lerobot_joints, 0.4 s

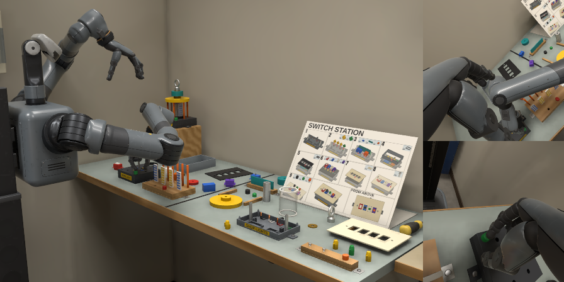R joints 64 37 -53 102 106 -88 -60, 459 29 66, 3 -3 -100, -69 72 -4, 11, tips 16 27 124, 25 65 125, 6 44 75, -13 40 67. L joints 119 56 -50 119 104 -102 83, 374 -32 436, 0 -1 -100, -98 21 0, 96, tips 17 13 122, 29 -106 123, 6 -107 125, -18 -107 121. Torso joints 601. Base. Camera -533 -1584 581, 63 74 -21, 76 -65 -1
{"right_j1.pos": 64.3, "right_j2.pos": 36.9, "right_j3.pos": -52.5, "right_j4.pos": 101.9, "right_j5.pos": 105.8, "right_j6.pos": -87.6, "right_j7.pos": -59.6, "right_grip.pos": 12, "right_thumb_x.pos": 16.4, "right_thumb_y.pos": 26.7, "right_thumb_z.pos": 123.6, "right_index_x.pos": 25.2, "right_index_y.pos": 65.5, "right_index_z.pos": 124.7, "right_middle_x.pos": 5.6, "right_middle_y.pos": 43.7, "right_middle_z.pos": 74.8, "right_ring_x.pos": -13.1, "right_ring_y.pos": 40.4, "right_ring_z.pos": 66.6, "left_j1.pos": 119.1, "left_j2.pos": 56.1, "left_j3.pos": -50.2, "left_j4.pos": 119.4, "left_j5.pos": 103.8, "left_j6.pos": -101.9, "left_j7.pos": 83.5, "left_grip.pos": 100, "left_thumb_x.pos": 16.9, "left_thumb_y.pos": 12.6, "left_thumb_z.pos": 122.0, "left_index_x.pos": 29.1, "left_index_y.pos": -106.0, "left_index_z.pos": 123.5, "left_middle_x.pos": 5.6, "left_middle_y.pos": -106.9, "left_middle_z.pos": 124.6, "left_ring_x.pos": -18.0, "left_ring_y.pos": -107.0, "left_ring_z.pos": 121.0, "t1.pos": 601.3, "forward.pos": 0.0, "left.pos": 0.0, "turn_left.pos": 0.0}

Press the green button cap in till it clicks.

{"right_j1.pos": 63.7, "right_j2.pos": 36.5, "right_j3.pos": -54.8, "right_j4.pos": 100.4, "right_j5.pos": 104.7, "right_j6.pos": -85.9, "right_j7.pos": -61.6, "right_grip.pos": 13, "right_thumb_x.pos": 16.4, "right_thumb_y.pos": 26.5, "right_thumb_z.pos": 123.6, "right_index_x.pos": 24.8, "right_index_y.pos": 66.4, "right_index_z.pos": 125.1, "right_middle_x.pos": 5.6, "right_middle_y.pos": 43.7, "right_middle_z.pos": 74.9, "right_ring_x.pos": -13.3, "right_ring_y.pos": 40.4, "right_ring_z.pos": 66.2, "left_j1.pos": 119.0, "left_j2.pos": 56.1, "left_j3.pos": -50.2, "left_j4.pos": 119.5, "left_j5.pos": 103.8, "left_j6.pos": -101.8, "left_j7.pos": 83.5, "left_grip.pos": 100, "left_thumb_x.pos": 16.9, "left_thumb_y.pos": 12.6, "left_thumb_z.pos": 122.0, "left_index_x.pos": 29.1, "left_index_y.pos": -106.0, "left_index_z.pos": 123.5, "left_middle_x.pos": 5.6, "left_middle_y.pos": -106.9, "left_middle_z.pos": 124.6, "left_ring_x.pos": -18.0, "left_ring_y.pos": -107.0, "left_ring_z.pos": 121.0, "t1.pos": 600.2, "forward.pos": 0.0, "left.pos": 0.0, "turn_left.pos": 0.0}
